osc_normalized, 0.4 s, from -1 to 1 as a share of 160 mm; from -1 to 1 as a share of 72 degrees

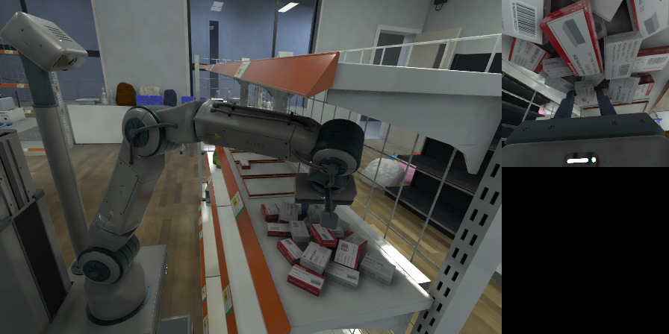R 555 -134 988, 23 50 -84, -95 31 -8, 42. Base. Camera 290 -561 1280, 22 90 -38, 98 -21 5

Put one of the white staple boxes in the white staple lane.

[-0.002, -0.001, 0.010, 0.000, 0.000, 0.000, 0.60, 0.000, 0.000, 0.000]
